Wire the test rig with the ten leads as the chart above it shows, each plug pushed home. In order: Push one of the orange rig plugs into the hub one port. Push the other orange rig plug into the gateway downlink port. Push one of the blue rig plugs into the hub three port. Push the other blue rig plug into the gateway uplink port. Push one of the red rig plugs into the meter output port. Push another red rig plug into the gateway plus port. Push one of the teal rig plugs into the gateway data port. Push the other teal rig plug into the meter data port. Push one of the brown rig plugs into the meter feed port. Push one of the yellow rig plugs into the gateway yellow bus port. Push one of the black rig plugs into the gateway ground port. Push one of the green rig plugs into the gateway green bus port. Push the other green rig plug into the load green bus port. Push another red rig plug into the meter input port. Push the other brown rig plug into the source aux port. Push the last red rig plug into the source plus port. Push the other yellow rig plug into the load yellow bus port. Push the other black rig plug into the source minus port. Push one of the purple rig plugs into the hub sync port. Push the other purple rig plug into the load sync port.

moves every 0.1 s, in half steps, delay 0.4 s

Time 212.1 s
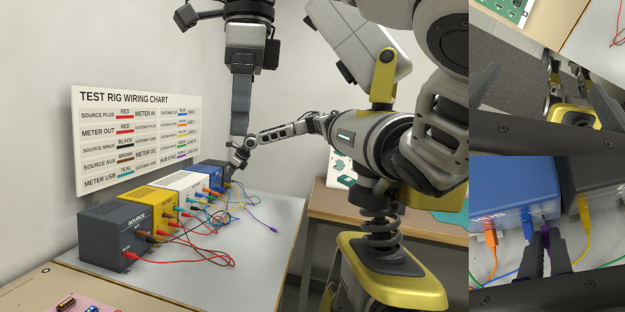C511 R494590556455588515532500595010e586516534 L503509348500600500505500600110e541481293

R473500510
R478500510
R489500506
R501500503
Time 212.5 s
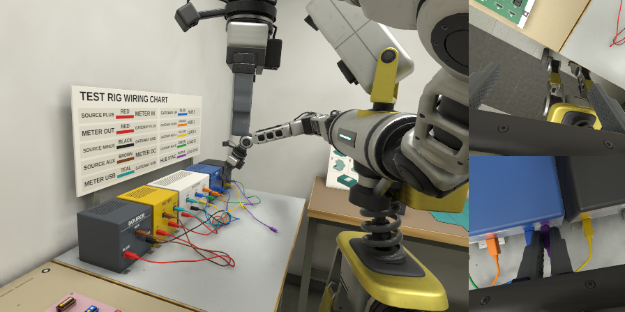C511 R491590557457589515532500595010e581517534 L504509348500600500506500600110e541481293

R502500501
hold
hold
R500500500500500500510
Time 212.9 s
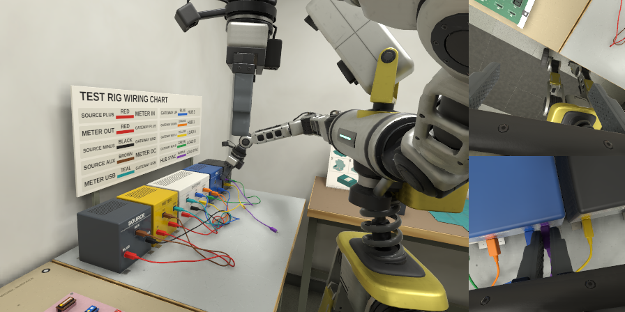C511 R491590557457589515532500595010e581517534 L504509348500600500505500600110e542481293

R500500500500500500505
hold
hold
R506488496
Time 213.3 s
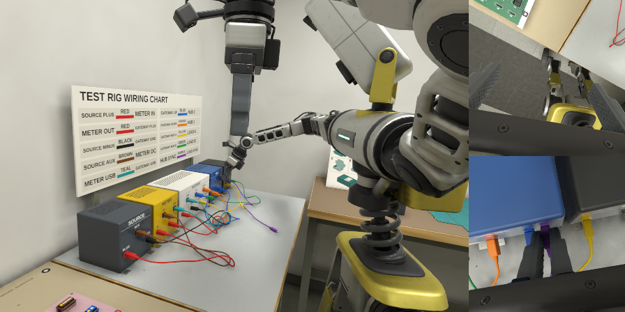C511 R491590557456588515532500595012e582517534 L503509348500600500505500600110e541481293

R513468491
R520460476500494500500
R527468455500484500500
R532484440500468500500
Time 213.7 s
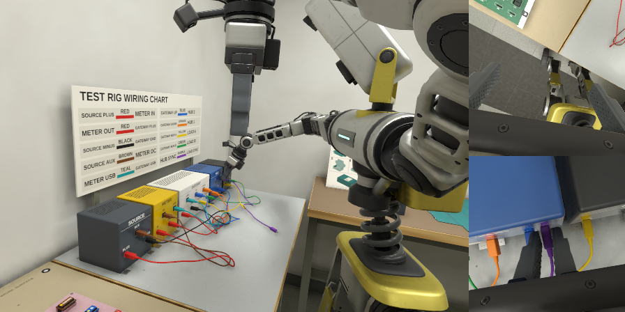C511 R491590556456588515532500595015e582517534 L503509348500600500505500600110e541481293

R533496434500450500500e543494498
R532502431499438502500
R530502430499434502500
R534504432500434500500
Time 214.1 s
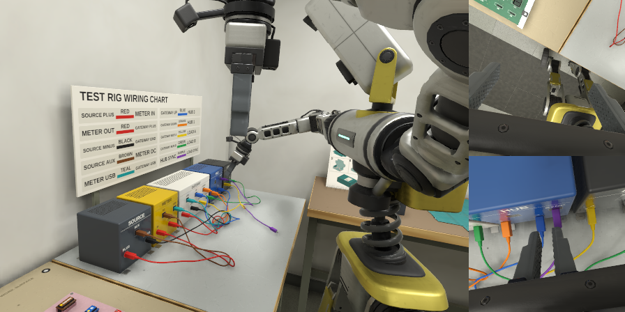C511 R496582549454588512524500597015e589514534 L503509348500600500505500600110e541481293

R534504432500434500500
R536502433499434502500
R536502433499432502500
R537502435500432500500
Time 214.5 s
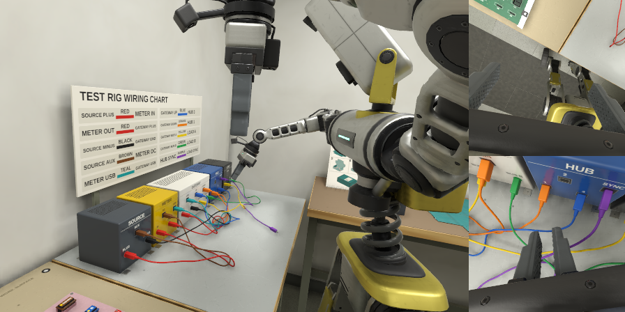C511 R503583534453588490479500598015e597513533 L503509348500600500505500600110e541481293

R538504434498434499500
R538504434498434499500
R539502436500434500500
R539502436500434500500
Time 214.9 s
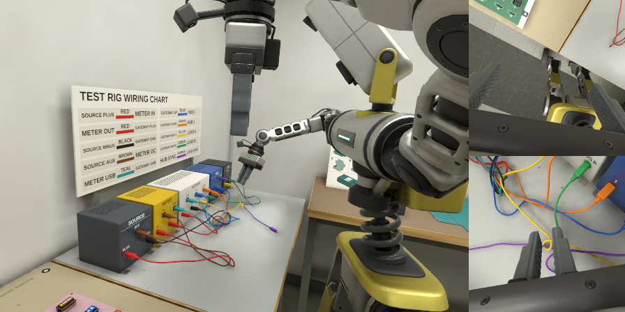C511 R511583520463587469435500576015e600512532 L503509348500600500505500600110e541481293

R540504437500434500500
R540504439498434499500
R541506440498434499500
R541512444497436501500
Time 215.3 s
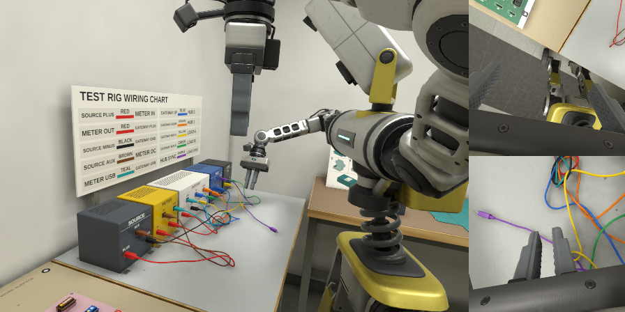C511 R520584506483587454406500535015e598513533 L503509348500600500505500600110e541481293

R538520452498440499500
R533526462500446500500
R527530475500454500500
R519528487500464500500
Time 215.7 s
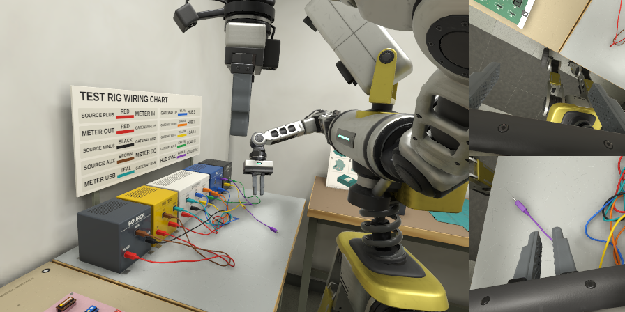C511 R529585492507587451401500486015e592514534 L503509348500600500505500600110e541481293

R511522494500476500500
R505514498500486500500
hold
hold
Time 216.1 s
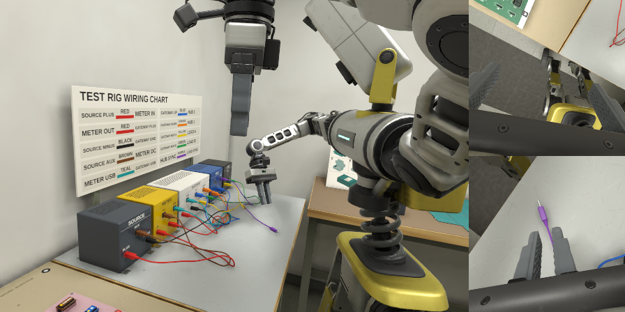C511 R536591485527587458415500447015e583517534 L503509348500600500505500600110e541481293

hold
R506518492500502500503
R513540482
R516552475
R517554473
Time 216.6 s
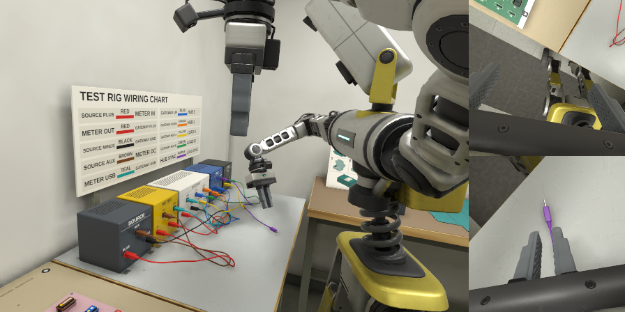C511 R537593485529587460419500441015e581518534 L503509348500600500505500600110e541481293

R515550476
R513540482
R510528487e483504499
R506518492
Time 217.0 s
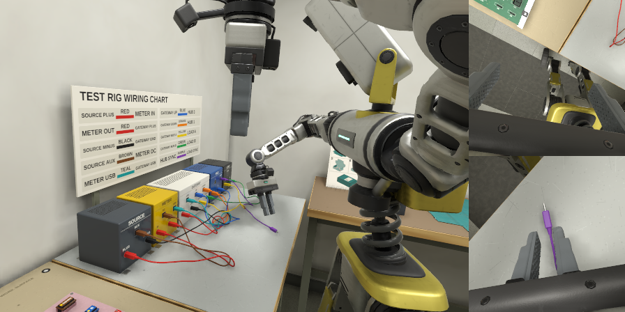C511 R539600481529587459418500442018e579519534 L503509348500600500505500600110e541481293

R500508496
hold
R500500500
hold
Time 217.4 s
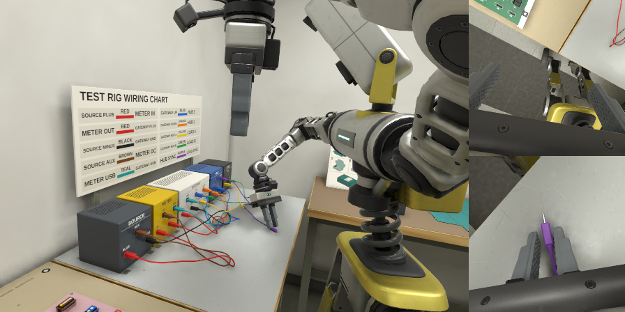C511 R542609477529586459418500442018e575522534 L503509348500600500505500600110e541481293

R500500500500500500482
hold
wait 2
R500496500
R500474500
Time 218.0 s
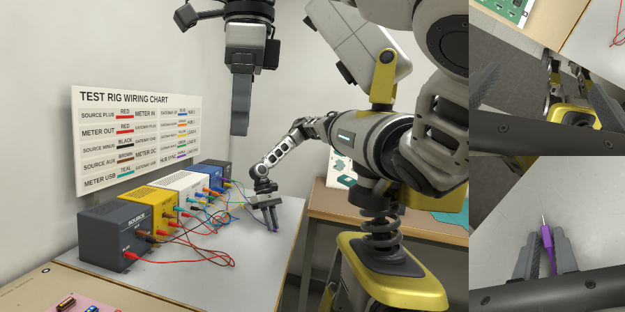C511 R542610476529587459418500442018e575522534 L503509348500600500505500600110e541481293

R500448500
R500424500
R500412504498502499500
R498418523498510499500
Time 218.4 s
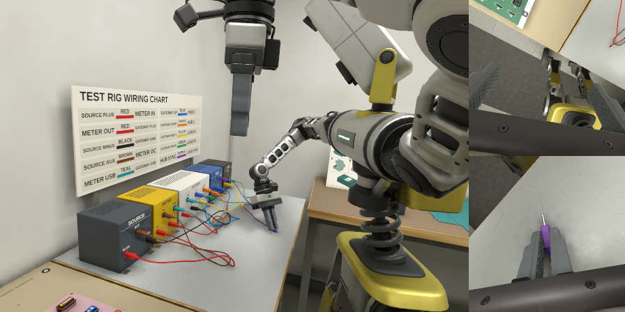C511 R542610476529587459418500442010e575522534 L503509348500600500505500600110e541481293

R494436546500520500500
R489464561501540498500
R487490567499558497500
R484500568498566499500
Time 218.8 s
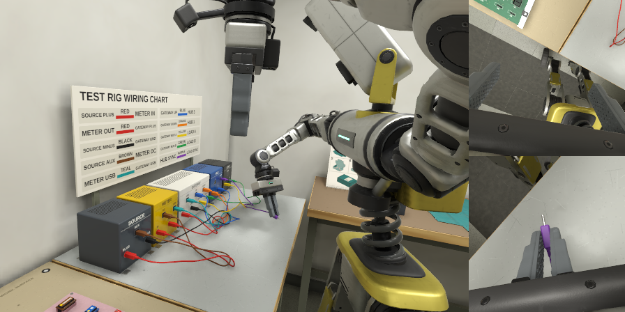C511 R542595477528587459418500443010e582518534 L503509348500600500505500600110e541481293

R485502570500568500500e560490486
R484502572502568501500e556492484
R483502574502568501500e547492484
R485502575500568500500e543492485
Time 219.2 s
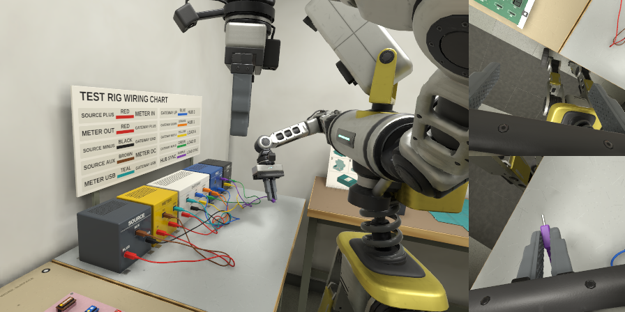C511 R540586489516586452405500468010e596513533 L503509348500600500505500600110e541481293

R485502575500568500500
R485502575502568501500
R485502575502568501500
R486500577500568500500
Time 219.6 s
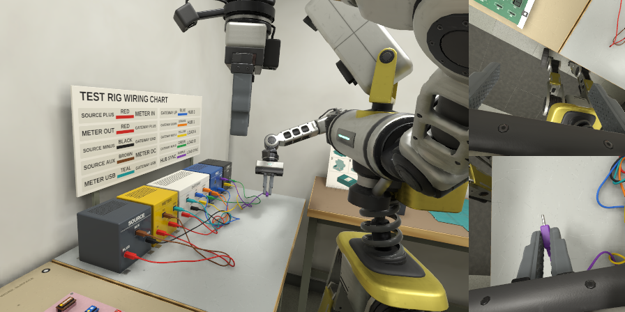C511 R536587504491587451402500519010e608511530 L503509348500600500505500600110e541481293

R487500580500568500500
R488502578500568500500
R490502579500568500500
R491500580500568500500
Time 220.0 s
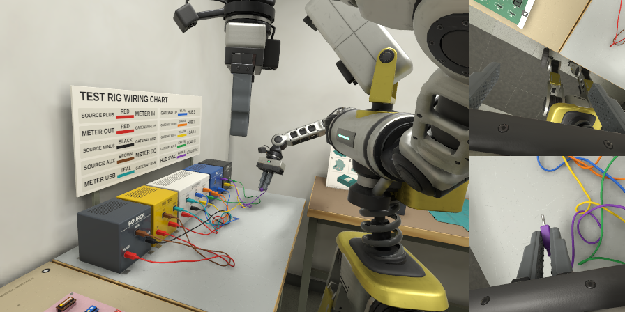C511 R533587521467587462424500566010e615509527 L503509348500600500505500600110e541481293

R491500580502568501500
R491502580502568501500e480480506
R491502582500566500500e473488510
R479502583500552500500e462498515
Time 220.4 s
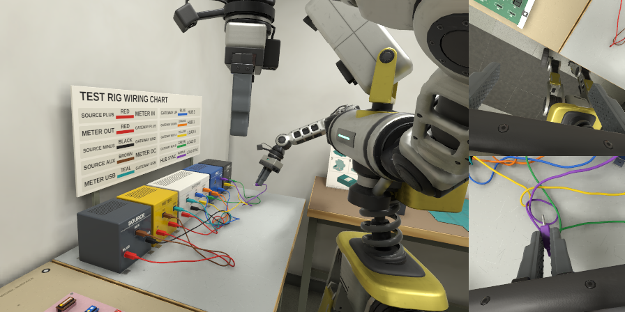C511 R530587538453587483467500594010e617506526 L503509348500600500505500600110e541481293

R465504585500536500500
R443506575500518500500
R424506564500506500500
R422506545
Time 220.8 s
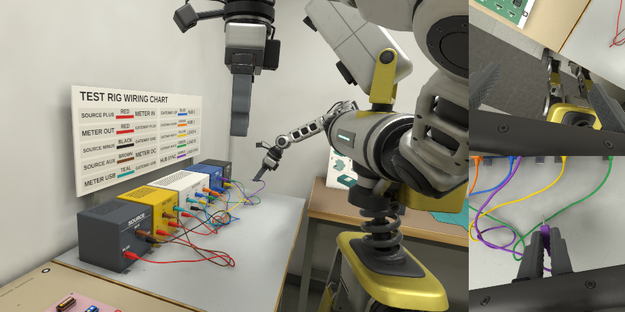C511 R528588556450586509517500599010e613503527 L503509348500600500505500600110e541481293

R429504529
R448502517
R465502513
R483502508
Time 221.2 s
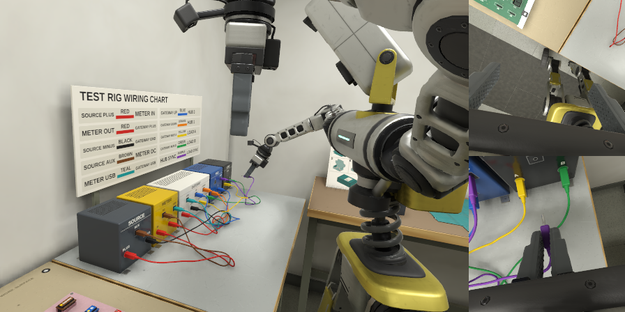C511 R514589573453587516533501594010e595511533 L503509348500600500505500600110e541481293

hold
hold
hold
hold
